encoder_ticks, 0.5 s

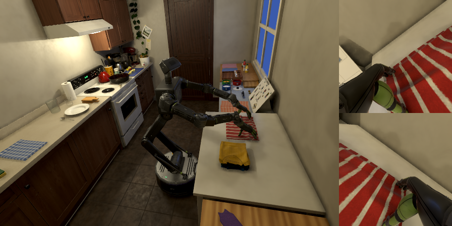R joints 73 24 -86 60 51 -48 51, 681 -145 836, 4 8 -100, 100 -1 4, 96, tips 15 -11 123, 21 106 124, 4 105 125, -13 106 122, -28 104 102. L joints 68 23 -76 61 45 -53 47, 676 133 835, 3 -7 -100, -100 1 -3, 96, tips 15 11 123, 21 -105 125, 4 -106 125, -12 -107 122, -28 -104 102. Torso joints 412. Base. Camera 459 -1439 1795, -27 83 -49, 96 24 -11
2878,2321,1066,2732,2633,1505,2628,96,15,-11,123,21,106,124,4,105,125,-13,106,122,-28,104,102,2817,2305,1188,2745,2559,1449,2584,96,15,11,123,21,-105,125,4,-106,125,-12,-107,122,-28,-104,102,412,0,0,2048

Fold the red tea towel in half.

2888,2300,1066,2683,2681,1506,2579,96,14,-10,124,21,106,124,4,104,126,-13,107,121,-28,104,102,2826,2285,1192,2699,2590,1449,2548,96,14,11,123,21,-106,125,3,-102,126,-13,-107,122,-28,-104,102,412,0,0,2048
